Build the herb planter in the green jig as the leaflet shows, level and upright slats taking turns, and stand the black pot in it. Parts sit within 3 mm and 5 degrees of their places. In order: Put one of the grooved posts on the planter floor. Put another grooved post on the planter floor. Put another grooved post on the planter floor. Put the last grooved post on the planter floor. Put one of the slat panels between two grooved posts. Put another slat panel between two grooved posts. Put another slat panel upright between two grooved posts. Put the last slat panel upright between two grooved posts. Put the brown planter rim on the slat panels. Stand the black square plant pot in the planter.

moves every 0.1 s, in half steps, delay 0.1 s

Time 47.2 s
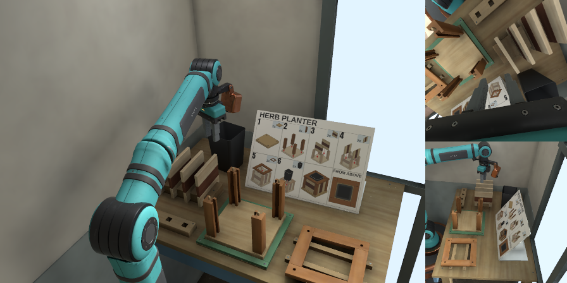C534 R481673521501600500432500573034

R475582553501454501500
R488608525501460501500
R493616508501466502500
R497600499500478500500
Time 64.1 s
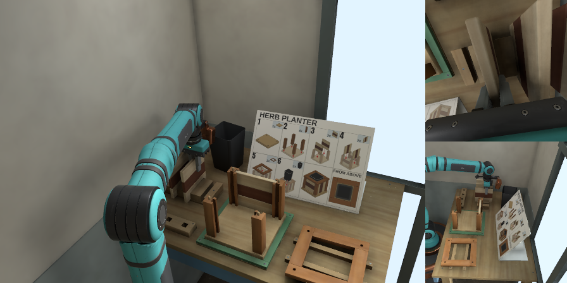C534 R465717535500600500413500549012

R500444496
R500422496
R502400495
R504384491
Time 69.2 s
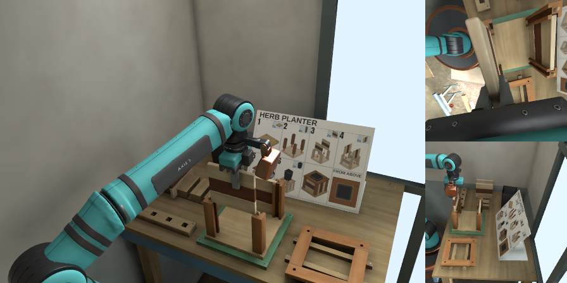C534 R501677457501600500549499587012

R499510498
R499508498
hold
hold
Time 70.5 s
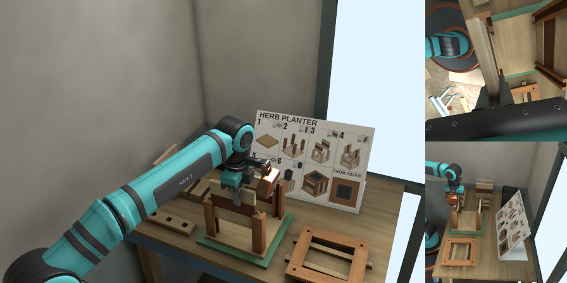C534 R501696457501600500549499587012

R500580500
R498564501
R498542501
R500524500
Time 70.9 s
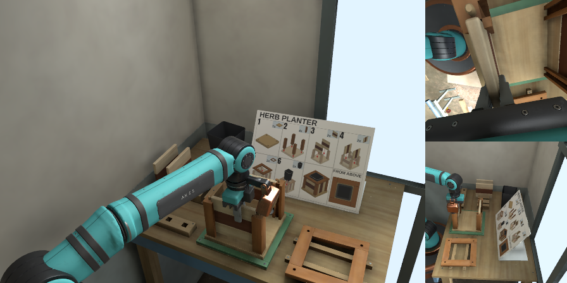C534 R501711457501600500549500587012

R500508500
hold
hold
R500498500500500500500
hold
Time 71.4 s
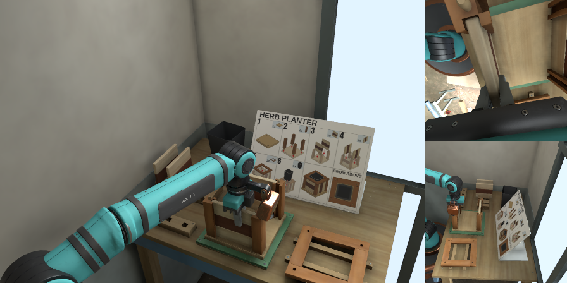C534 R501713457501600500549500587012

hold
hold
R499498498500500500521
hold
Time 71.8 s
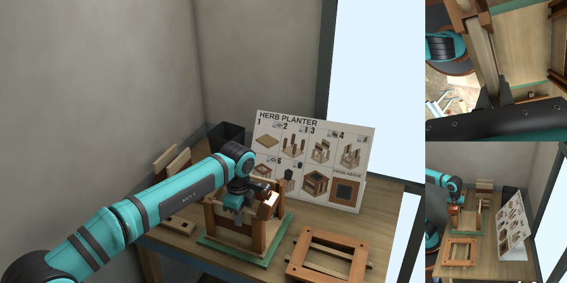C534 R501713457500600500549500587013

hold
hold
R500492500502500499500
R500478500
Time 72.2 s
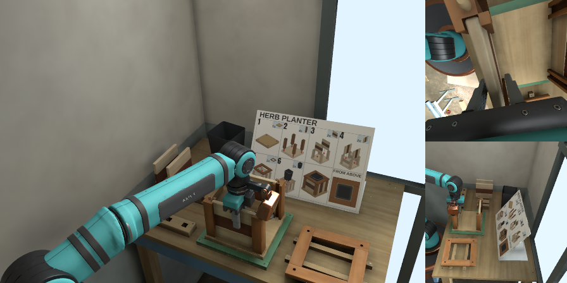C534 R501712457500600500549500587033

R497454499
R497426499
R491408505
R480402522
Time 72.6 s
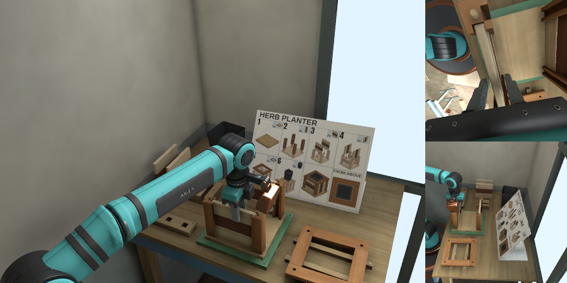C534 R501701458501600501549499587033

R465416540501496497500
R453442559503490489500
R446466567505482481500
R451484565508476473500
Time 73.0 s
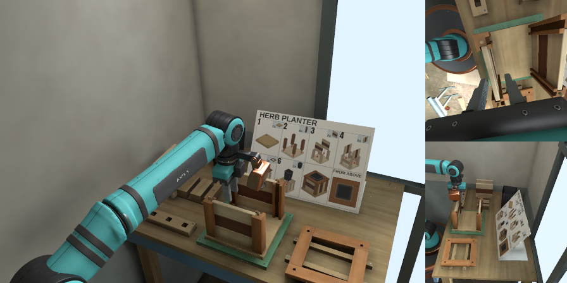C534 R494689467507600502544495590033

R456492560509472469500
R461496555511472467500
R463496555512470465500
R463496554512470467500
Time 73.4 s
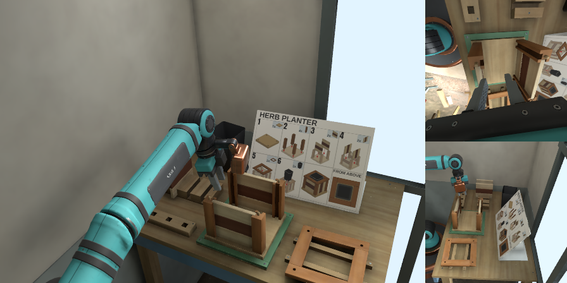C534 R486688477526596510526483595033

R463498556511470466500
R461498555511470467500
R460496557511470466500
R459496556511470465500
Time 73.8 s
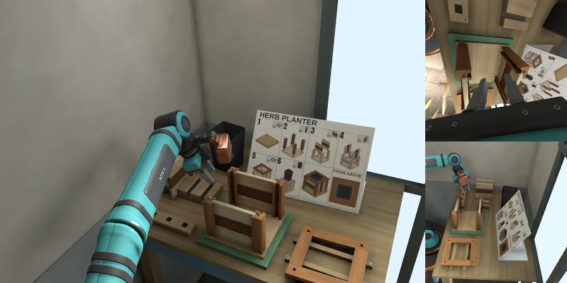C534 R480687487543588522504474596033

R460496558511470466500
R459494557511470466500
R459494557511468467500
R457494556511468465500
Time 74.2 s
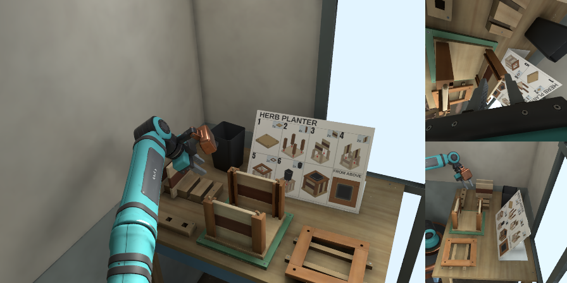C534 R473686497555575536480470593033

R459494557511470466500
R457494556512470466500
R457494555510470465500
R455492555511470465500
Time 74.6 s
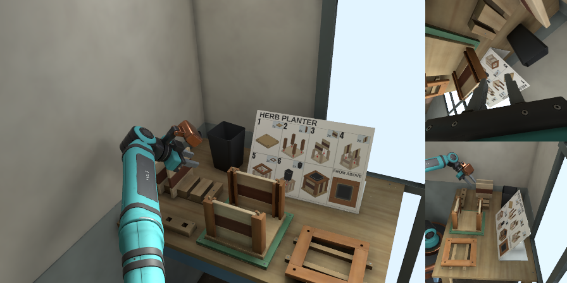C534 R466685507562559552457471585033

R456492556511470465500
R455492557510470467500
R453496555511470466500
R454500553511470466500
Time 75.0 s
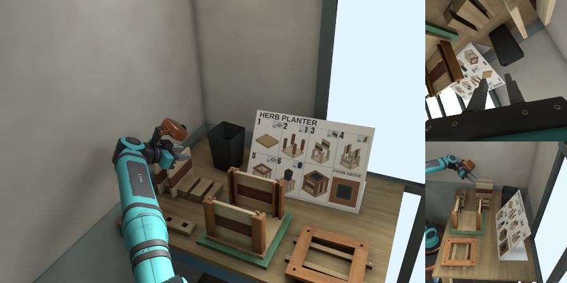C534 R458684517562542566436478574033

R454506553510470467500
R457514550509470464500
R459526547510470466500
R461544541510470465500
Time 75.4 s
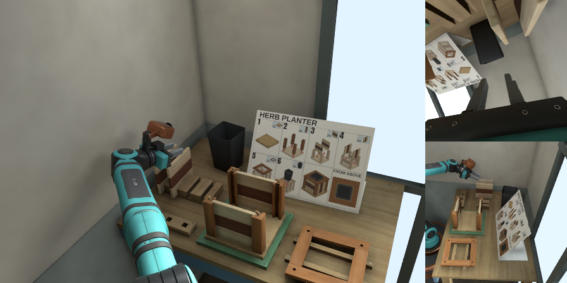C534 R450686527556525579421490560033

R465556534510472470500
R474560522505480479500
R486550511504490491500
R495530503
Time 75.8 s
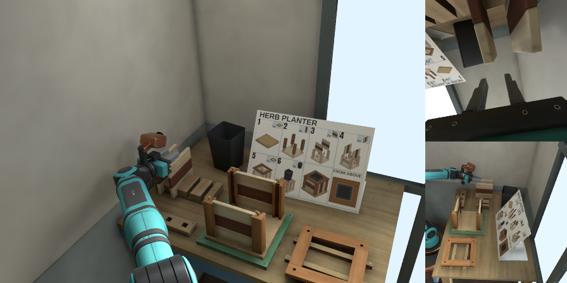C534 R445697532548514586413500549033

hold
hold
hold
R500514500
R500532504
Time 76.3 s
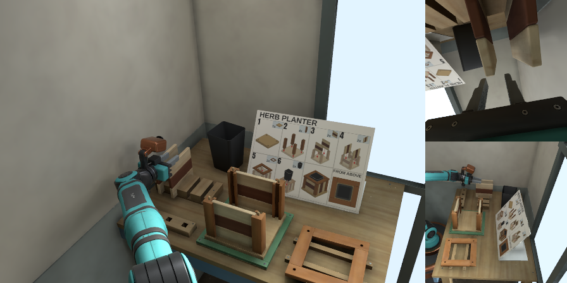C534 R445698532548513587413500549033

R505558509
R507570512
R508562509
R505542504
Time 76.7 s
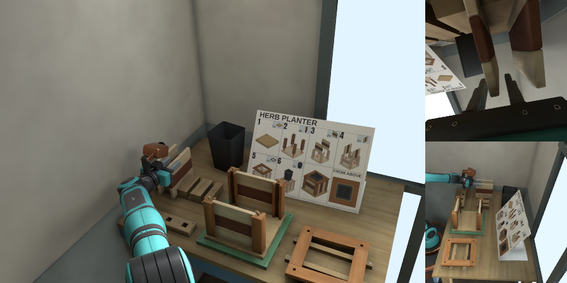C534 R446709534548513587413500549033

R502520499
hold
R499498498
R497498499500500500466
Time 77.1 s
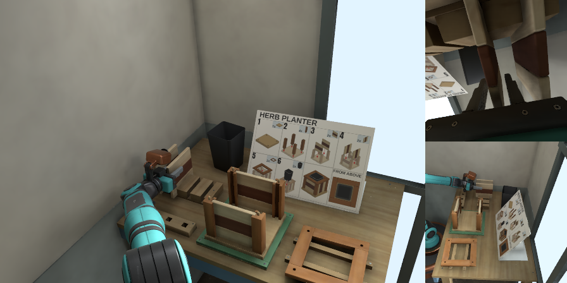C534 R447713534548513587413500549033

hold
hold
hold
R499494498
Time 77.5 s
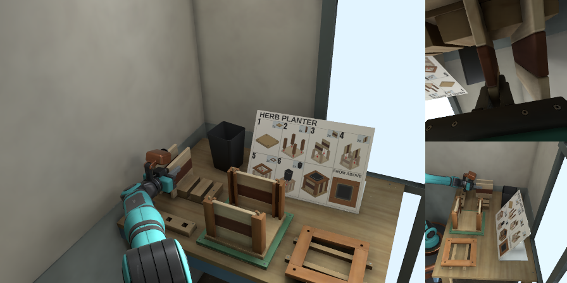C534 R447713534548513587413500549012

R499484498
R499468498
R499444498
R501424497
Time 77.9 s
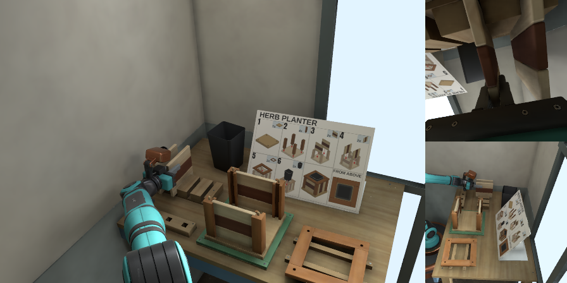C534 R447708534548514587413500549012

R502402495495500503500
R507392492490500506500
R515388487477500513500
R526394481470500517500
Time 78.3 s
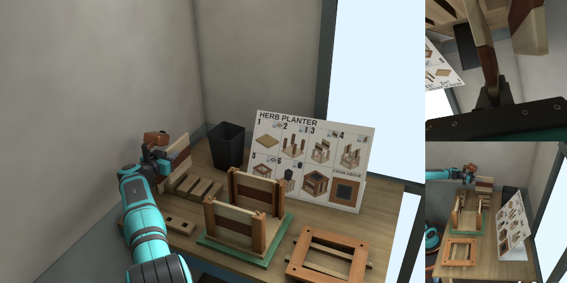C534 R448691533548522585413500549012

R534400471463500521500
R544410464462500522500
R554424458462500522500
R565436452462500522500
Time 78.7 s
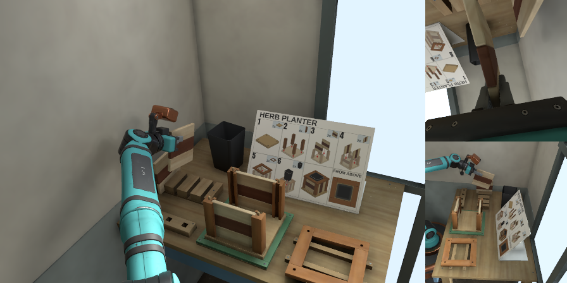C534 R456674528543548577413499549012

R573448447461500520500
R578458442459500521500
R582470438460500523500
R585480434460500522500
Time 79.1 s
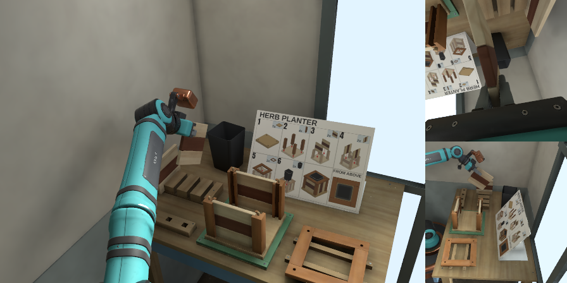C534 R470667518534571562413500549012

R588488433460500522500
R591494434459500521500
R591500434459502520500
R591504432459502520500
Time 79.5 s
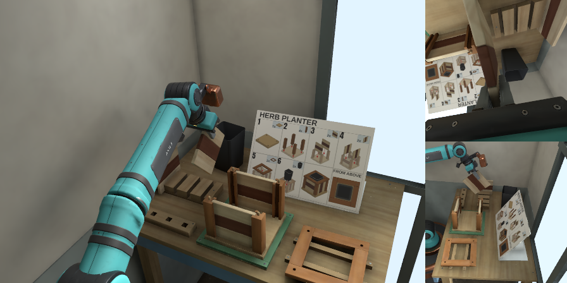C534 R487665506522588543412499548012

R591504432457502521500
R592504431457500521500
R592504431457500521500
R592504431457502521500
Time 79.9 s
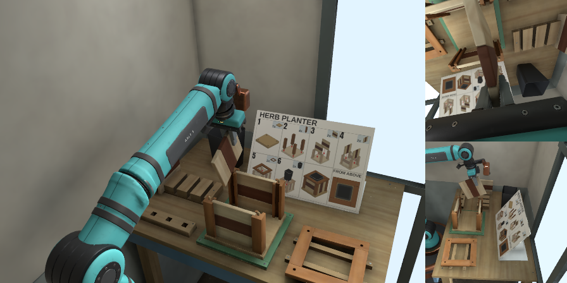C534 R503666494509598520412499548012

R591502430457502521500
R595504428459502520500
R597510428466500517500
R593518433475500512500
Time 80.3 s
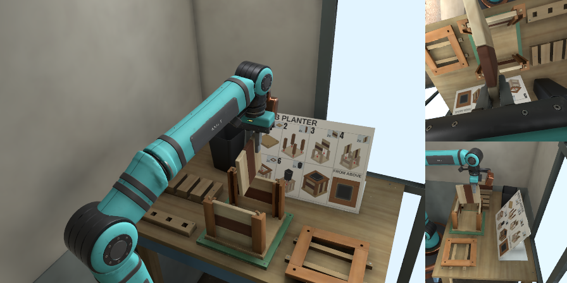C534 R520666482497600496413499548012

R567530452
R536536471491502500500
R514530488
hold
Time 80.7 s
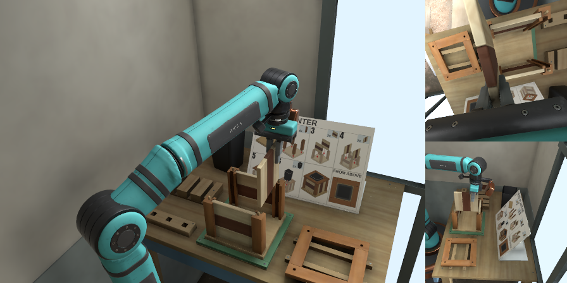C534 R529672475494599490413500549012

hold
hold
R497498499498500501500
hold
hold
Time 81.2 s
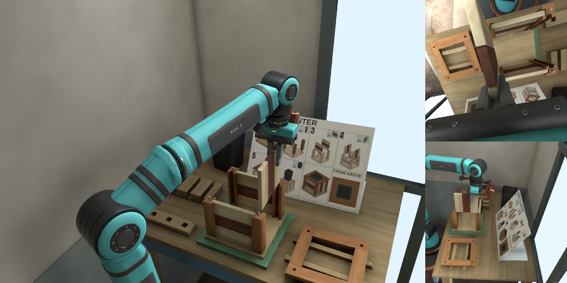C534 R529673475494599489413500549012

hold
R498498497
R499500498
R499504498
R499508498
